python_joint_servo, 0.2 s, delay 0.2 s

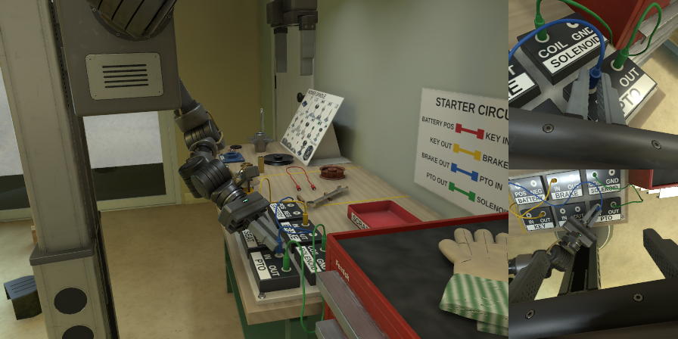R joints 140 26 -115 141 -54 27 -156, 343 -177 421, 0 0 -100, 0 -100 0, 110. L joints 28 6 -108 101 35 -45 27, 301 -176 67, 47 -72 -51, -84 -55 0, 11. Torso joints 875. Base. Camera 54 -879 454, 27 92 -29, 96 -29 -3
right.servo_j([2.450, 0.455, -2.008, 2.465, -0.947, 0.478, -2.723])
right.gripper.move(0.110)
left.servo_j([0.494, 0.104, -1.878, 1.757, 0.610, -0.792, 0.466])
left.gripper.move(0.011)
torso.move(0.875)
base.move(0.000, 0.000, 0.000)

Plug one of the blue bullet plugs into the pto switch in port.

right.servo_j([2.451, 0.457, -2.010, 2.464, -0.948, 0.479, -2.727])
left.servo_j([0.488, 0.103, -1.876, 1.729, 0.590, -0.780, 0.484])
left.gripper.move(0.000)
